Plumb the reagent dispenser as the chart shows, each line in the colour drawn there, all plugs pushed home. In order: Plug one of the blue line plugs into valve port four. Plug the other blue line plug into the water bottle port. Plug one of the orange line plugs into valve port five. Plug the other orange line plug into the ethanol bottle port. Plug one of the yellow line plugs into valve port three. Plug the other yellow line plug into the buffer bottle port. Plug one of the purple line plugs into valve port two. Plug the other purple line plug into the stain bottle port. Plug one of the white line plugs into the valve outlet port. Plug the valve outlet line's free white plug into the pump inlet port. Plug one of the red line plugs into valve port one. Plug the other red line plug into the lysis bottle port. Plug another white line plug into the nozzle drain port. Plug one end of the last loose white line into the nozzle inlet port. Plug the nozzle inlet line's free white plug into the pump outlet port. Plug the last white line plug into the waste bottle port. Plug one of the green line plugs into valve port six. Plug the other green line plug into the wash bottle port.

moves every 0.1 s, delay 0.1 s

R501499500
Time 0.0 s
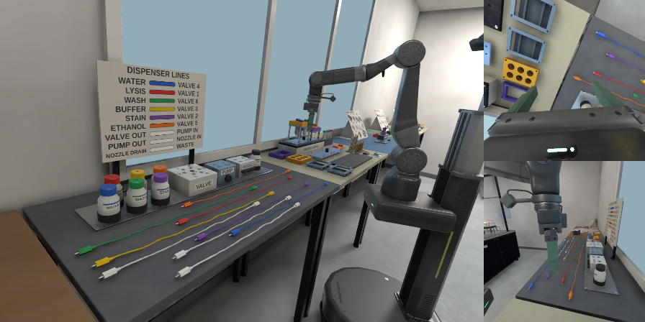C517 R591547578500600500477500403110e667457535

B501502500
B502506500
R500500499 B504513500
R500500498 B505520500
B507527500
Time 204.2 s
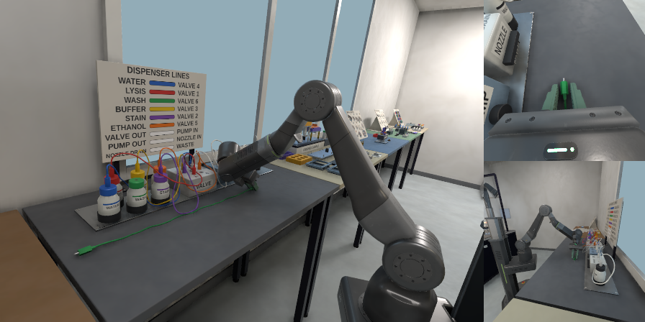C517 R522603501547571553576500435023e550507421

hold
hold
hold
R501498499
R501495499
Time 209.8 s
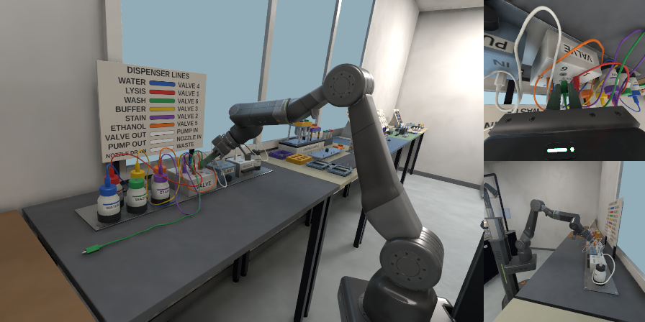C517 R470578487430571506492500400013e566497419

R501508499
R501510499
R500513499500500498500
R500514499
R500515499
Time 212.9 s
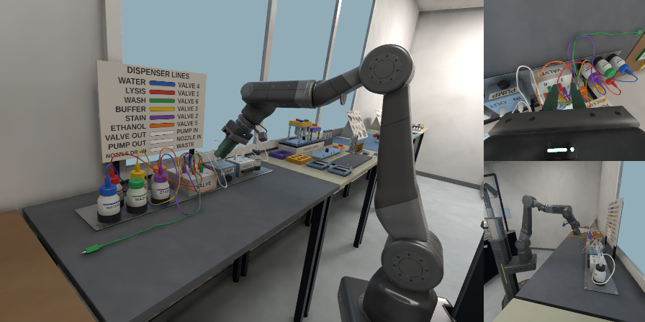C517 R484564464446584498444463426023e580487402

R486501460487512495500
R486501460487512495500
R487501460487513495500
R487501460486513494500
R486501461486513494500
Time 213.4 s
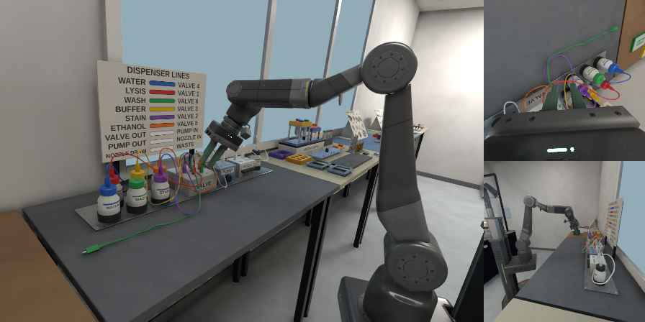C517 R476565443452587489426453452023e577487398

R484503462487513495500
R483504463487513495500
R480506466486513495500
R477509469486512495500
R475512470487512495500
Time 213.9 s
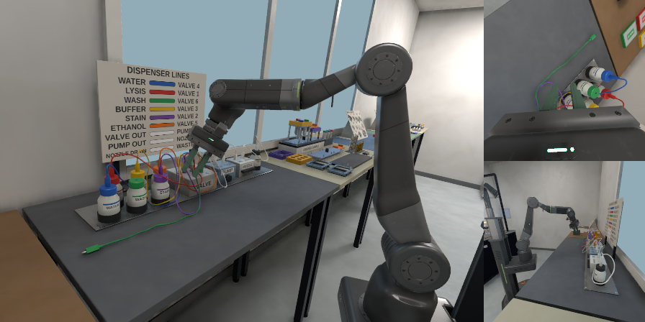C517 R467567426456588479414453481023e571489395

R474512471487513495500
R473512471487513495500
R473512472487513495500
R473512471486513495500
R473512472486513495500
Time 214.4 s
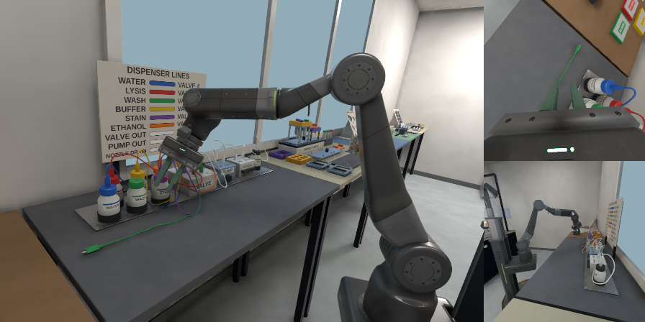C517 R450574409458585467409462516023e555496395

R473512472487513495500
R474512472487512495500
R474512471487512495500
R474513473487513495500
R475515475487513495500
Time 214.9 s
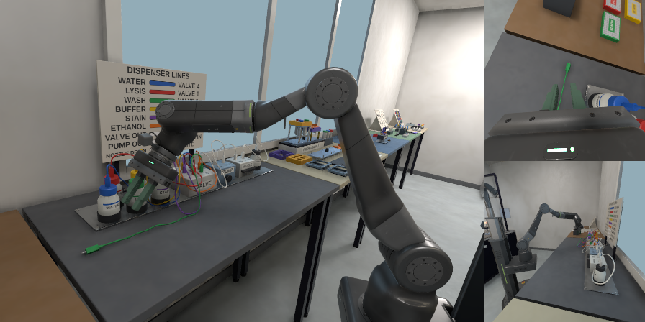C517 R435581394457579456413478545023e543505393

R477518479487513495500
R481522484488512496500
R486523489489511497500
R492518494492508497500
R496512498495505498500
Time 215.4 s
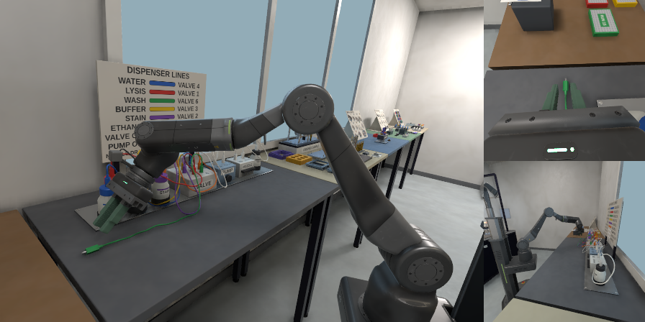C517 R424593385453572449425497566023e534512392

R498506499
hold
hold
hold
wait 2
R502499502
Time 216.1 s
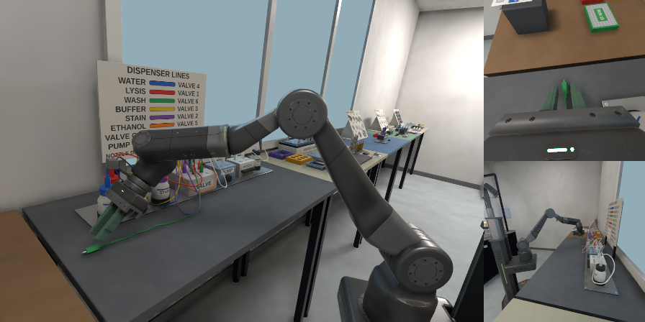C517 R423595385452571449427499568023e533513392

hold
R501499501
hold
hold
R500503499
R499508498
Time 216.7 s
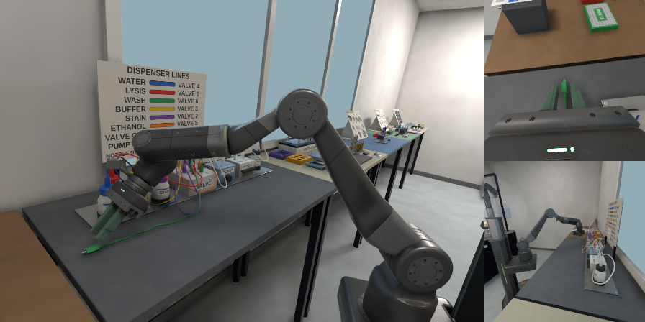C517 R423596385452571449426499568023e533514393

R498514496499500500500
R498516496
R498513497
R499506498
R500502499
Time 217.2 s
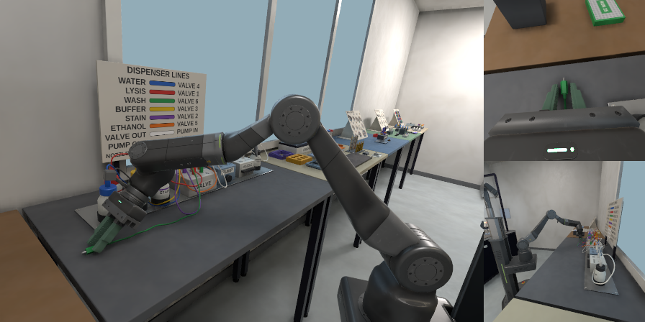C517 R421602384452571448426500568023e530517392

hold
hold
R501499500500500500477
hold
hold
hold
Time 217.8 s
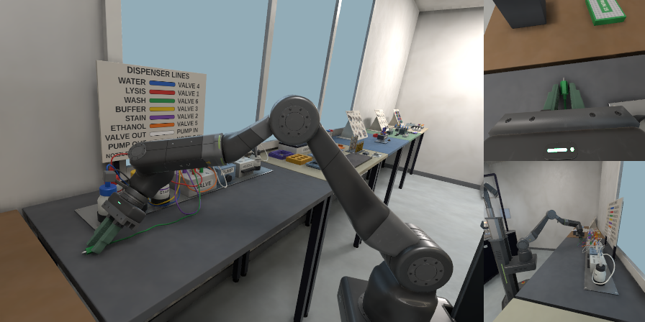C517 R421603384452571448427500568014e530517392

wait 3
R502496500501500500500
R503491499502499500500
R505485497505497501500
R508479494508494501500
R511475492512492501500
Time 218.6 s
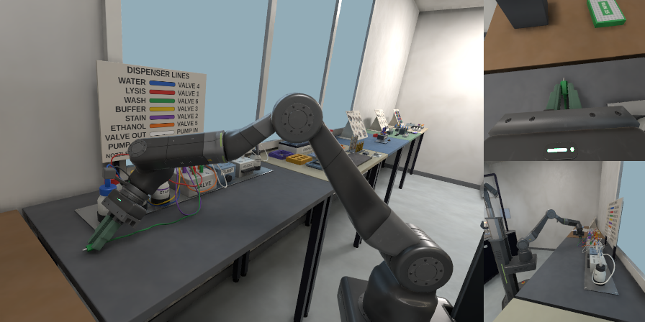C517 R422600383453573450425497566013e531515391

R513474492514491500500
R513474496515490500500
R511474501515489501500
R508475508515489501500
R507475512515490501500
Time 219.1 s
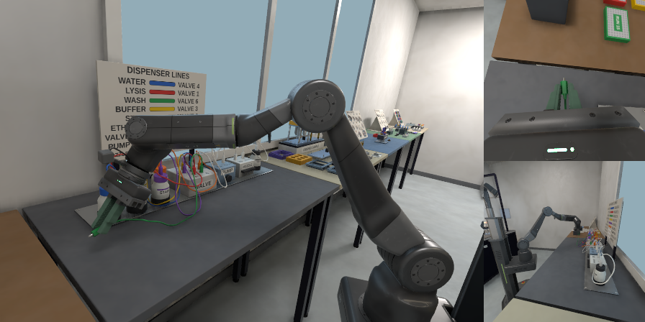C517 R428585381461584463414481547013e539507385

R506476515515490500500
R506476516515489501500
R506476516515489501500
R506476515516490501500
R506476515516490500500
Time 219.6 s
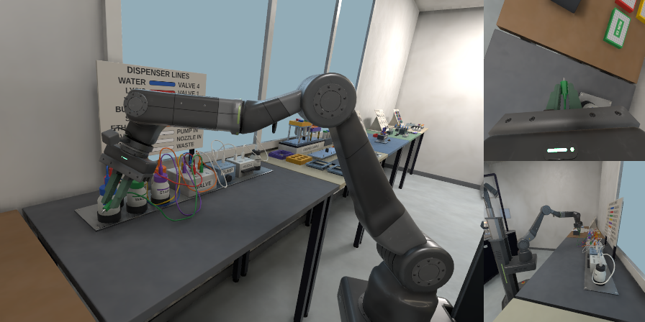C517 R431572389466592481407470523013e542505383

R506476516515490501500
R507476517515490501500
R507476516515489501500
R506476516515489500500
R506477517515490500500
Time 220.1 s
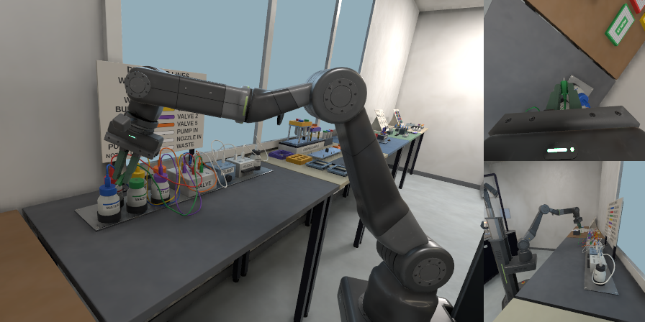C517 R434561396467594499406467498013e545503382

R504481518516490501500
R502486520516489501500
R499493524515489501500
R497498527515490501500
R497500528515490501500
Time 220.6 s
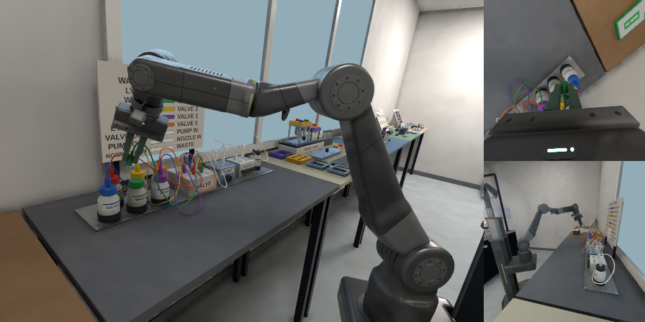C517 R435553408465591521409472468013e547501382

R496501528515490501500
R496501529515490501500
R496502529516490501500
R496502528516489501500
R495504526515489501500
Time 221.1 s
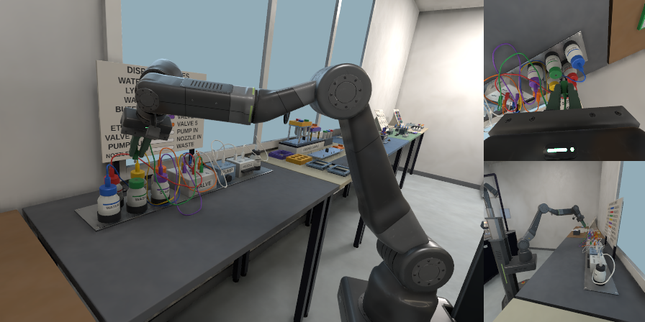C517 R433554423459582539418484445013e548501384

R495510523514490501500
R494517519514491501500
R494524513511493501500
R494528509507495501500
R495526507504497501500
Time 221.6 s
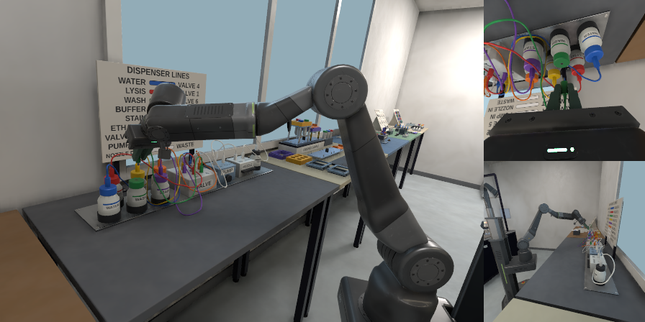C517 R430563433451572549428499431013e546502386

R496519506
R497511505
R498505503
R499501501
hold
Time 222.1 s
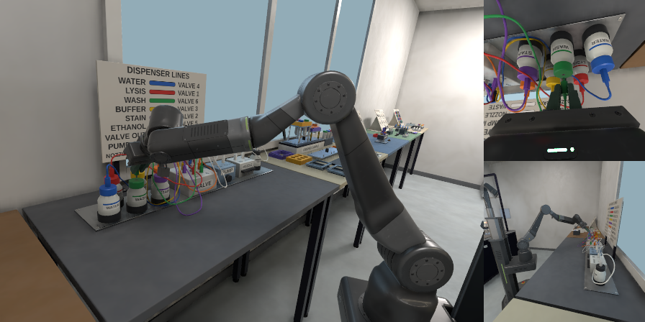C517 R427571436450570550429500429013e543504388

hold
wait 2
R501501501
R500503502
R500506502
R501508501
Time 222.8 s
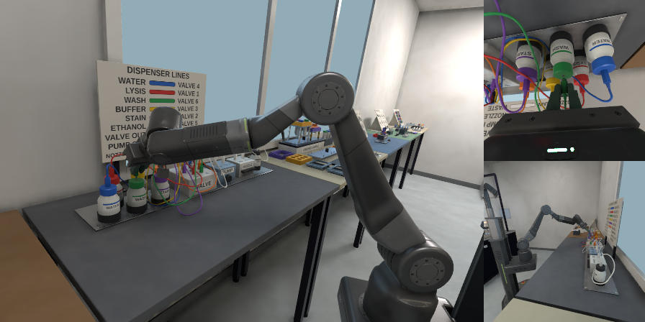C517 R427572437450570550429500429013e542505388

R501510500499500499500
R501512501
R500514501498500498500
R500515501
R500514501
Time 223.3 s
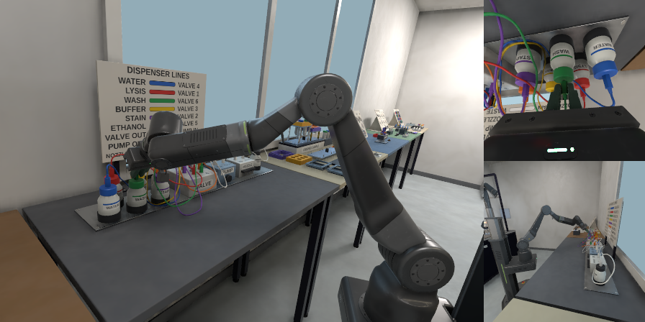C517 R427575437450571550429500429013e541506388

hold
hold
R501506500500500499500
R501502500500500500510
R501501500
hold
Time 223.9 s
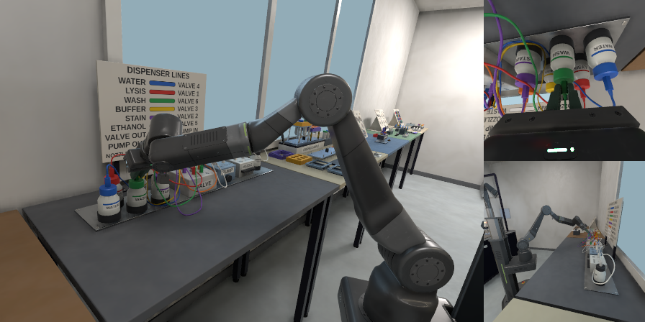C517 R427575437449570550429500429015e541506388

hold
R502497500
R504495498
R507491494
R512484489
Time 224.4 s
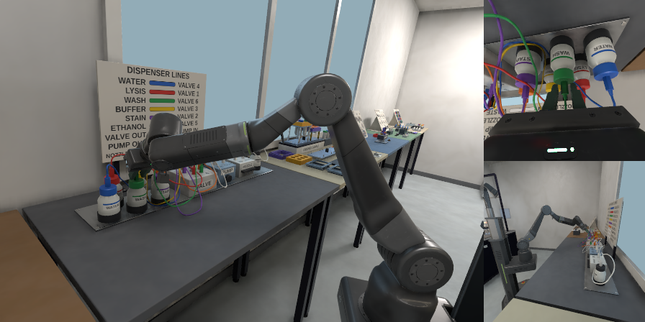C517 R428575436450571550429500429023e543504388

R517478484
R523473480
R526470477501500500536
R528470475
R529473474
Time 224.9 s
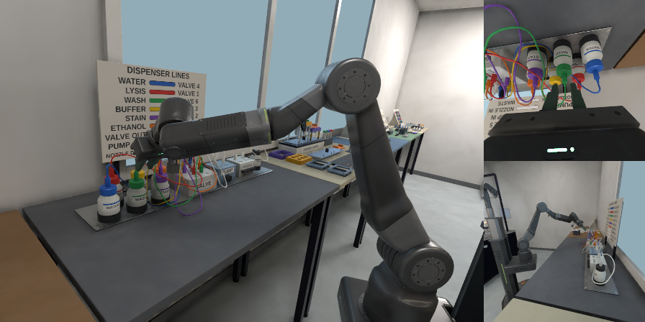C517 R438562426449570550430500429023e556495383

R530477475
R530480476
R528484479
R525488481
R519492486
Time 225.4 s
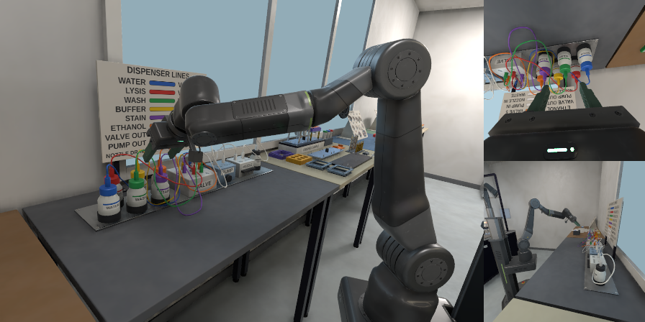C517 R453551413449570551430500429059e572488379

R512495491
R506497496
hold
hold
hold
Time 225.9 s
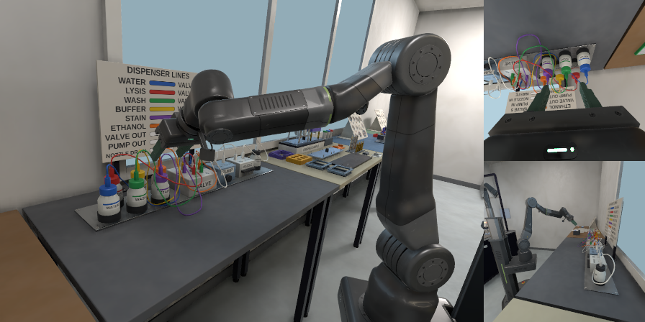C517 R457549409450570550430500429059e575487378

hold
hold
hold
hold
hold
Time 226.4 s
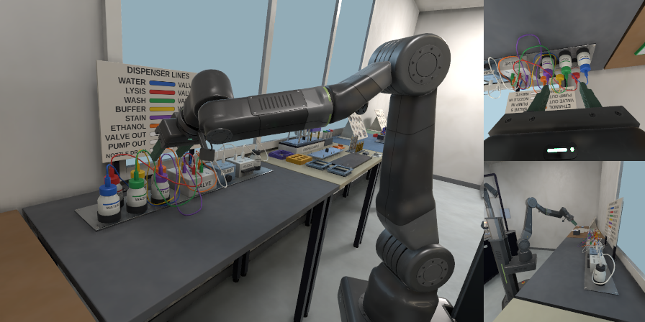C517 R457549409450570550429500429059e575487378

hold
hold
hold
hold
hold
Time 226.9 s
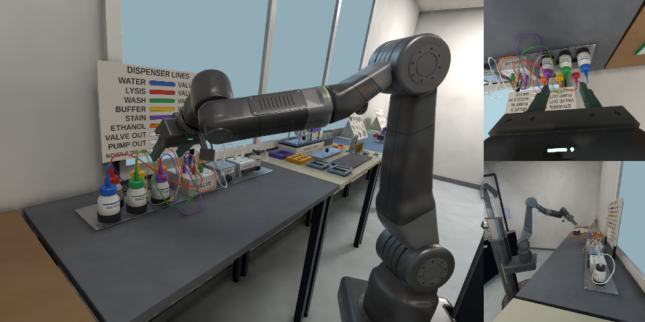C517 R457549409450570550429500429059e575487378

done
